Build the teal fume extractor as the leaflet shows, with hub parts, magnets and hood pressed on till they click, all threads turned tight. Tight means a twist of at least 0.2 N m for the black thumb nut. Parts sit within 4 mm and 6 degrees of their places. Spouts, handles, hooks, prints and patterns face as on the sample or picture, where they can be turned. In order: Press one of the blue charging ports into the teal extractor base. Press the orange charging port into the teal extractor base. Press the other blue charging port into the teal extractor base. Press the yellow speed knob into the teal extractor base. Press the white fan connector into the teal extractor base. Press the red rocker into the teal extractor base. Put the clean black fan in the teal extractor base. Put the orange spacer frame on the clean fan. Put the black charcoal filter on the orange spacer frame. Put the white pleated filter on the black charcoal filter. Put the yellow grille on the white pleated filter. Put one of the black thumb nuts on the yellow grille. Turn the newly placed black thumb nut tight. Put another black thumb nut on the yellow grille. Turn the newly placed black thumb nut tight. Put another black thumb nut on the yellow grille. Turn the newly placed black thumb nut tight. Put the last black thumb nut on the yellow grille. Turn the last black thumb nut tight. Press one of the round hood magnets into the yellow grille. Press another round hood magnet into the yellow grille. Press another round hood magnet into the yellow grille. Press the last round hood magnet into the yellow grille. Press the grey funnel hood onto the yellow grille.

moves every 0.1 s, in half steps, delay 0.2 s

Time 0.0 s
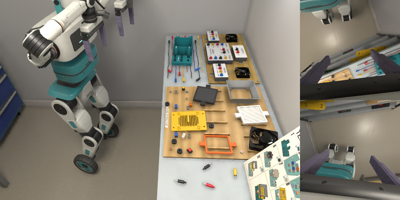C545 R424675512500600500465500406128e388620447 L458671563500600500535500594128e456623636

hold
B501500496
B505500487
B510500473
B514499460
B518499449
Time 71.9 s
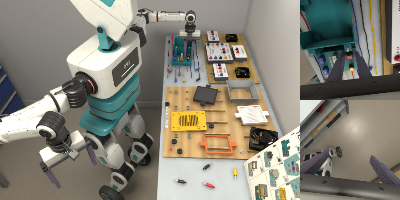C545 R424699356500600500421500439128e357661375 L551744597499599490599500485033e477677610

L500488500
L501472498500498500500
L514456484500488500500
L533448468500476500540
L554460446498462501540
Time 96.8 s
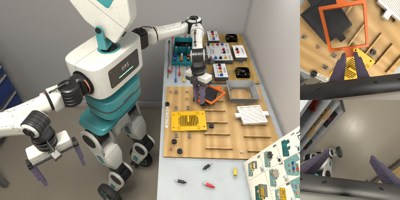C545 R413699358500600500416500446128e348661382 L551731476510599489570485430025e549666556

L509494609503454503500
L510494611505454503500
L510496611503452503500
L509496609503452503500
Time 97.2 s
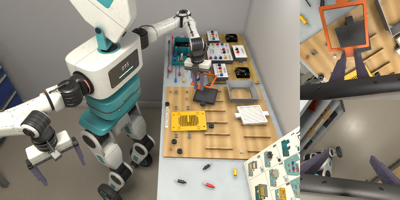C545 R413699358500600500416500446128e348661382 L554730500511599494590488458025e537666577

L509496609503454503500
L511494609503454503500
L509494609501454504500
L509496609501454502500e424506540
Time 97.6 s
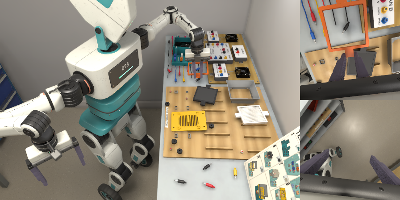C545 R413699358500600500416500446128e348661382 L556729525509600499599491492025e521667592

Re499494502 L511496609501454502500e427510530
L509494609501454504500e438506523
L509494609501454504500e445502517
L509496609501454502500e448502514
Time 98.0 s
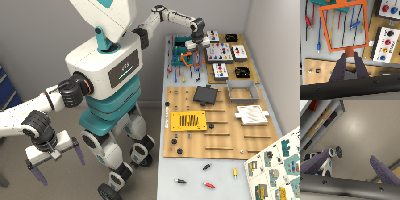C545 R413699358500600500416500446128e348661382 L558728549507600501596493527025e504668602

L509494608501452502500e457504510
L509494608501452502500e465502508
L511496607501454502500e474498505
L509496609501454502500e484498502
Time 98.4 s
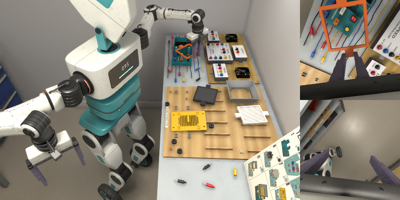C545 R413699358500600500416500446128e348661382 L560727572504600502580496560025e492669605

L509496609501454502500e488502501
L511498607501454502500
L511500607498454501500
L510500605500454500500
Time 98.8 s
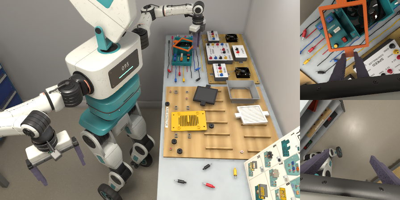C545 R413699358500600500416500446128e348661382 L562726596501600501555498584025e487669606

L511504599500458500500
L511508586500464500500
L508514558500474500500
L504518530502486499500
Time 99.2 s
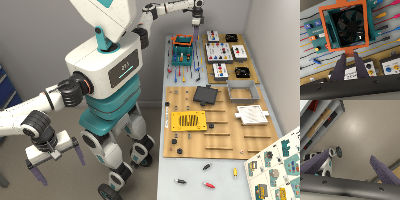C545 R413699358500600500416500446128e347661382 L564727619500600499524501597025e490668605

L503512512
hold
hold
L499500498
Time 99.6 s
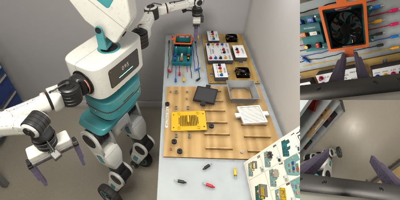C545 R413699358500600500416500446128e347661382 L565729625501600500514500599025e492668605

hold
L501506498495500497500
L503510495490500494500
L501512496490500494500
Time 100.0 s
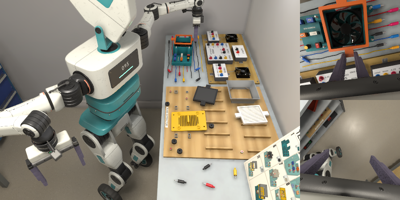C545 R413699358500600500416500446128e347661382 L565729625501600500515500599025e492668605

L500510500e498510501
L497506503500500500500e500512500
L497504503502500501500e500506500
L499510502505500505500e504496499
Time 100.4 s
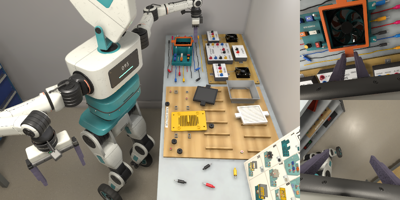C545 R413699358500600500416500446128e348661382 L565732624504600494515505599025e491670605

L500518500508500506500
L499520498505500505500
L500522500503500503500
L502528499
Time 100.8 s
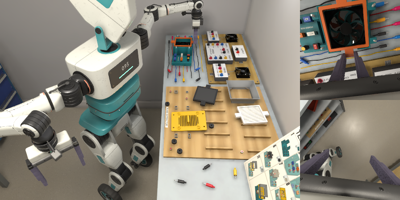C545 R413699358500600500416500446128e348661382 L564735625501600499515501599025e492670605

L501532498
L501524498
L500516500
hold
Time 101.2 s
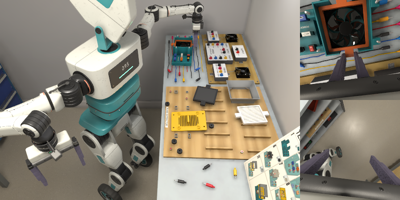C545 R413699358500600500416500446128e348661382 L565741624499600499515501599025e492670605

hold
L500504500500500500500
hold
hold
L500504500500500500511
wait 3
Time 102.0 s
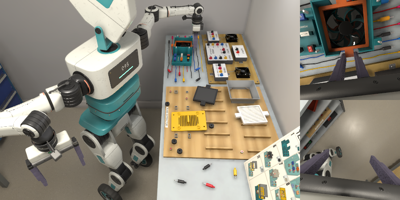C545 R412700358500600500416500446128e348661382 L565742624500600500515500599025e493670605

hold
hold
hold
hold
L500486500
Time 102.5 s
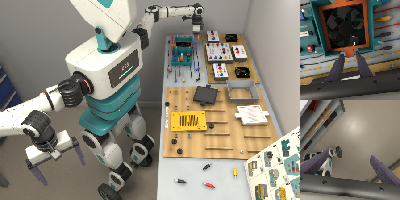C545 R413699358500600500416500446128e348661382 L565742624500600500515500599036e492671605

L499472496500498500500
L501458475500490500500
L505454449500480500505
L505470422500470500500
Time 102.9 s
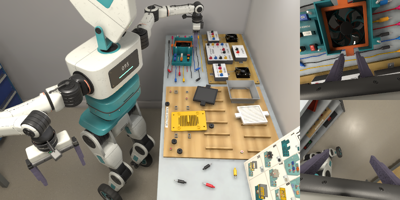C545 R413699358500600500416500446128e348661382 L565738623500600500513500599036e492670605

L506490401500462500500e500506500
L507498390498460501500
L508500388498458501500
L509502390498458501500
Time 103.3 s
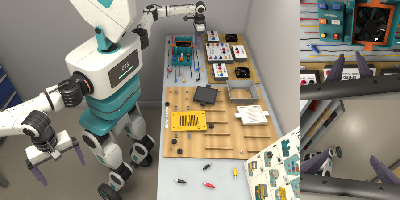C545 R413699358500600500416500446128e348661382 L566733605500600500489500599039e491670605

L509500390498458501500
L507500390498458501500
L507500390498458501500e546502485
L509500390498458501500e550504484
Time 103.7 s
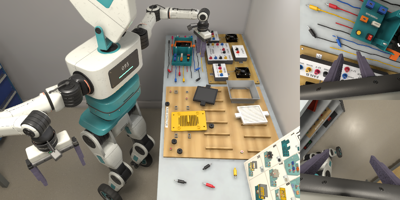C545 R413699358500600500416500446128e348661382 L568733581500600500459500591041e495669604

L509500390498456501500
L507500390498456501500
L507498390500458500500
L507500390500458500500
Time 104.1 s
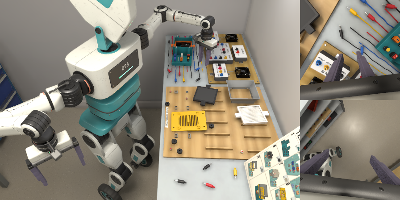C545 R413699358500600500416500446128e348661382 L569733557500600500432500574041e506669601

L508500392498458501500
L509502398498460501500
L508504411498466499500
L504512441498478499500
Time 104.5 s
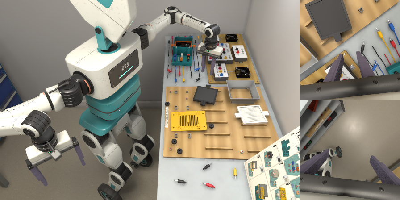C545 R413699358500600500416500446128e348661382 L571733533500600501413499549041e522667592

L500518471498488501500
L499512490500494500500
L501504498
hold
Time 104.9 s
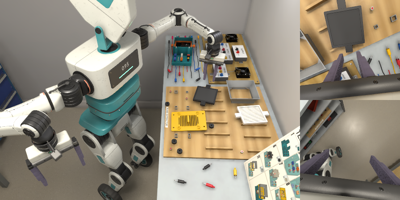C545 R413699358500600500416500446128e348661382 L572736522499600500407499536041e530667585

hold
L501514502
L500530500499500498500
L500540500501500496500
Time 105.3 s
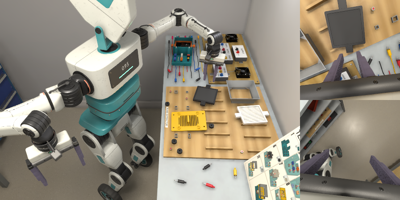C545 R413699358500600500416500446128e348661382 L572736522500600500406500535041e531667584

L500544500
L500538500
L500526500
L500512500
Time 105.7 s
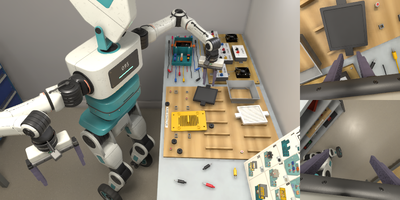C545 R413699358500600500416500446128e348661382 L572745522502600501406501535041e531668584

hold
hold
L500500500500500500477
hold
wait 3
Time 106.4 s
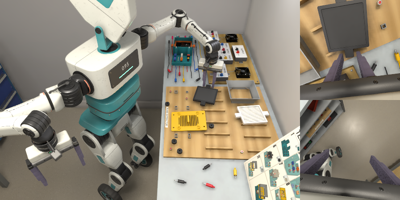C545 R413699358500600500416500446128e348661382 L572747522502600501406502535041e531669584

hold
hold
hold
L500488500500500500490
L501472502
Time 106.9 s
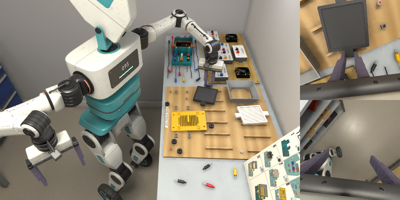C545 R413699358500600500416500446128e348661382 L572747522502600501406502535025e531669584

L500446506500502500500
L500428515500506500500
L496434545500518500500
L494450576500528500500
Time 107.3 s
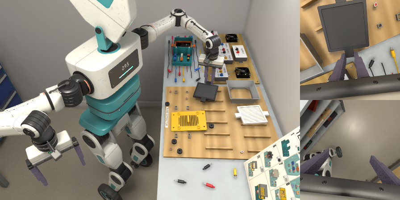C545 R413699358500600500416500446128e348661382 L572739523502600501407502537025e530668585

L493468595501534502500
L493482604501538502500e433506543
Re501506496 L494490605501540502500e432512540
L494494605500540500500
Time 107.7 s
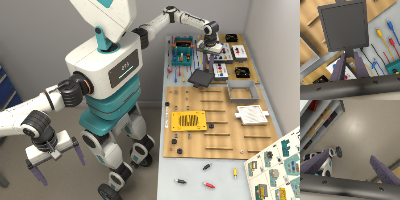C545 R413699358500600500416500446128e348661382 L571729540502600500417501556025e520667593

L493496604500540500500
L492496606502540501500
L491494604502540501500
L491494604502540501500
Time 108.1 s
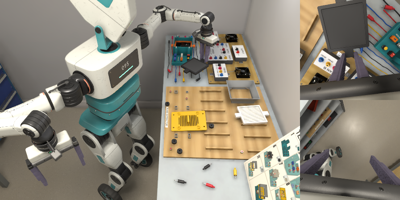C545 R413699358500600500416500446128e348662382 L569728563502600499438502578025e505669601

L494494605500540500500e463508510
Re499494502 L494496605500540500500e469508509
L492498606502540501500e479502506
Re500498500 L492498606502542501500e485498504
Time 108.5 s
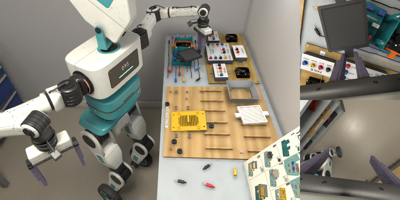C545 R413699358500600500416500446128e348662381 L568727586501600498464502593025e496670604

L493498604502542499500e492498502
L493500604502540499500e496494501
L494504597502536499500e500494500
L496506582502532499500e506496498
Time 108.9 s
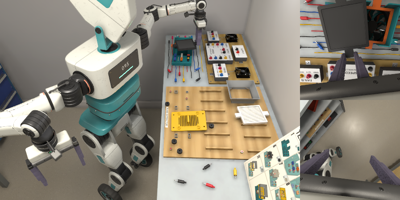C545 R413699358500600500416500446128e348661382 L566726609500600499494501600025e492670605

L498512554504522501500e508500498
L501516527504512501500
L502510508
L501504502
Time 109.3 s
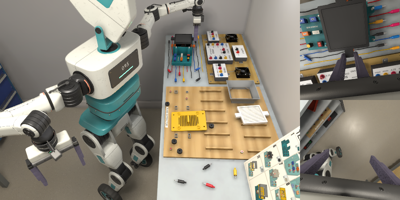C545 R413699358500600500416500446128e348661382 L565728624500600500514500599025e493670605

hold
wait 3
L501498498
hold
hold
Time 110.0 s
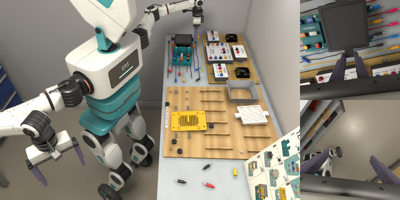C545 R413699358500600500416500446128e348661382 L565729625500600500515500599025e493670605

hold
L501506498493500496500
L501510496490500492500
L499512498492500494500
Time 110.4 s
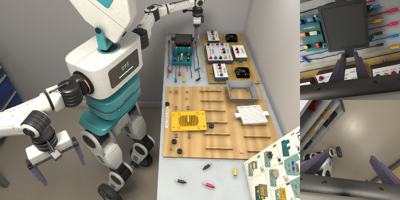C545 R413699358500600500416500446128e348661382 L565729625500600500515500599025e493670605

L498510501
L497506503
L497504505
L499510502505500505500
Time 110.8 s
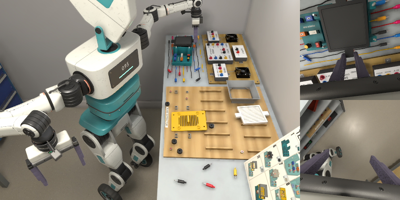C545 R413699358500600500416500446128e348661382 L565732624504600495515505599025e491671605

L500518500508500508500
L501524498508500506500
L501528498
L499526498
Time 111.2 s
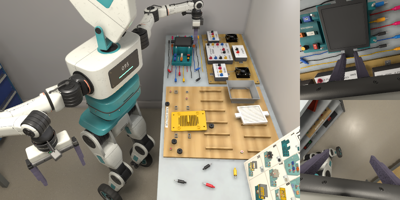C545 R413699358500600500416500446128e348661382 L565735625501600499515501599025e492671605

L500520500500500500500
L500512500
hold
hold
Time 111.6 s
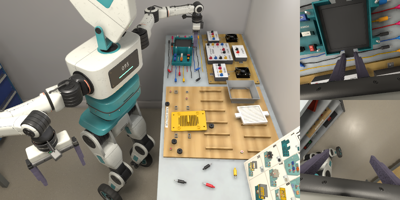C545 R413699358500600500416500446128e348661382 L565740624500600500515500599025e492671605

hold
L500502500500500500511
hold
hold
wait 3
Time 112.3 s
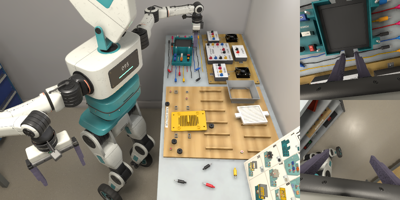C545 R413699358500600500416500446128e348661382 L565740624500600500515500599036e492671605

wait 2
L500486500
L501470496500502500500
L503450481500510500500
L507440459500522500505
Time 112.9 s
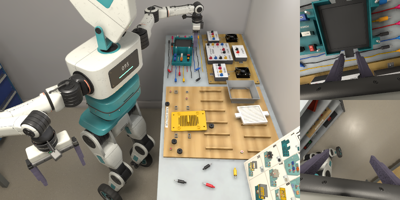C545 R413699358500600500416500446128e348661382 L565739624500600500515500599036e492671605

L513460428500538500500
L520486401500552500500e510504497
L524500390501556502500e517506495
L523502388499558502500
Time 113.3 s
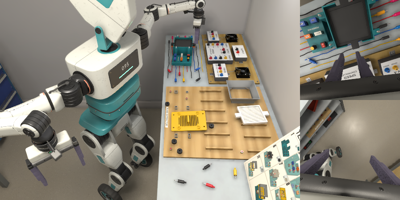C545 R412699358500600500416500446128e348661382 L566729615501600500531500595036e492669605

L521504388498558501500
L521504388498558501500
L521504388498556501500
L521502388498556501500
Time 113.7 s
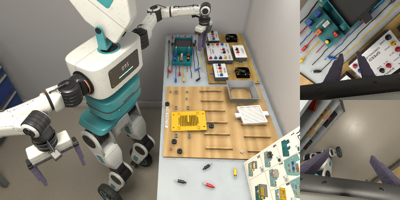C545 R413699358500600500416500446128e348661382 L571729591500600500569500573041e498670604

L522502390500558500500
L524502390499558498500
L523504388498556499500
L521504388498556501500
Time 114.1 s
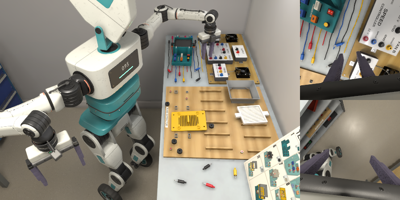C545 R413699358500600500416500446128e348661382 L576730567500600501593500537041e509668599

L522504390498558501500
L522502390500558500500
L522502390500556500500
Re502500499 L521502388500556500500e565490434
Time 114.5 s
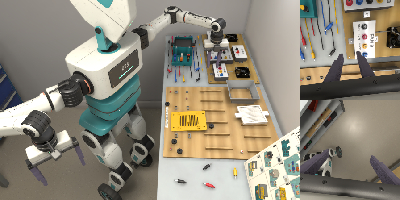C545 R413699358500600500416500446128e348661382 L581730542500600500600500494041e523667591

L523504388498558499500e561490429
L524502390498558499500e556492424
L522504390500556500500e552494417
Re500500500 L522502390499556498500
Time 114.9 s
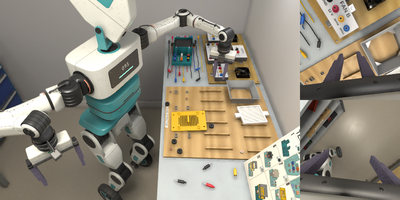C545 R413699358500600500416500446128e348661382 L586731518500600500588500452041e538666576

L521502388498556499500
L522504390498558499500
L522506390499558498500
L522504390499556498500
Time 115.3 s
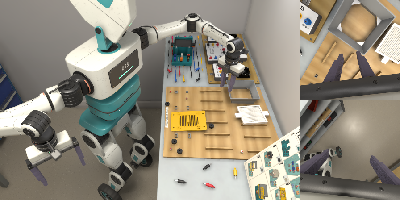C545 R413699358500600500416500446128e348661382 L590731493499600500559500419041e549664556

L521504397499554498500
L518508408499548498500
L514514438498532499500
L508518469498516499500
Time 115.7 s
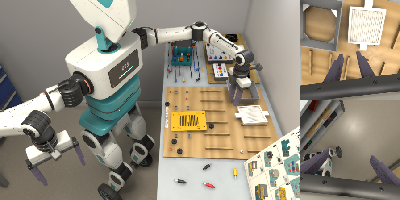C545 R413699358500600500416500446128e348661382 L595733470500600500520501402041e554665533

L506512490499506498500
L501504498
L500500500500500500500
hold
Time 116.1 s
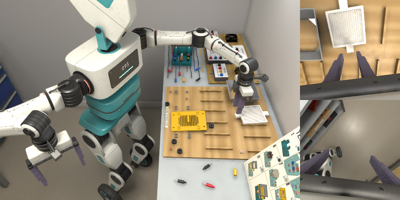C545 R413699358500600500416500446128e348661382 L597736461500600500504500400041e554667522

hold
hold
hold
hold
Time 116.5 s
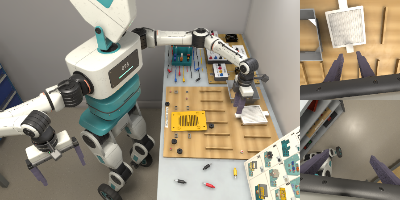C545 R413699358500600500416500446128e348661382 L597736461500600500504500400041e554667522

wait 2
L498514501
L498530501
L499542498
L501544496
L499538498
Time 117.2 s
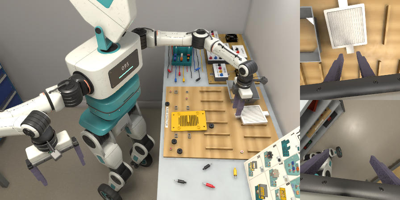C545 R413699358500600500416500446128e348661382 L596740461500600500504500400041e554669523

L500526500
L501514502
hold
hold
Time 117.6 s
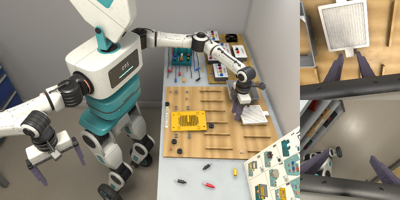C545 R413699358500600500416500446128e348661382 L596747461500600500504500400041e553672522

L500500500500500500477
hold
hold
hold
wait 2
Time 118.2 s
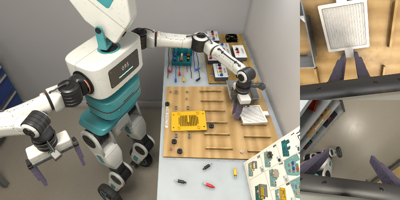C545 R413699358500600500416500446128e348661382 L596747461500600500504500400025e553673522

hold
L500500500500500500490
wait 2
L500486500e501486502
L500470500
L499442502500498500500
L497424513500492500500
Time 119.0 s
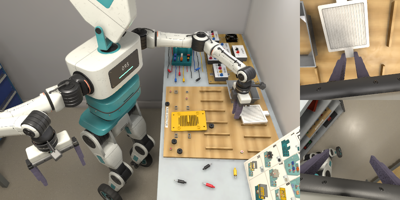C545 R413699358500600500416500446128e348661382 L596745461500600500504500400025e553672522

L492430546500478500500
L484450579500460500500
L482474598500450500500e491482604
Re499494502 L479490605501446502500
